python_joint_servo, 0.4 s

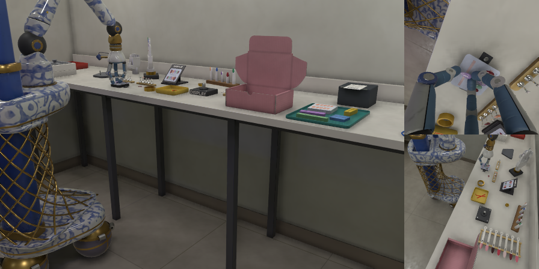R joints 32 24 -4 119 3 37 -14, 382 -223 832, 0 1 -100, 92 -39 0, 16, tips 0 -32 148, 8 4 147, -7 4 147. Torso joints 469. Base. Camera -1387 -1100 1153, 92 23 -30, 24 -97 -1
arm.servo_j([0.552, 0.424, -0.067, 2.081, 0.054, 0.642, -0.250])
arm.gripper.move(0.016)
arm.move_thumb(0.000, -0.032, 0.148)
arm.move_index(0.008, 0.004, 0.147)
arm.move_middle(-0.007, 0.004, 0.147)
torso.move(0.469)
base.move(0.000, 0.000, 0.000)

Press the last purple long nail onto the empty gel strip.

arm.servo_j([0.552, 0.425, -0.067, 2.081, 0.054, 0.641, -0.250])
arm.gripper.move(0.017)
arm.move_thumb(0.000, -0.034, 0.148)
arm.move_index(0.008, 0.004, 0.146)
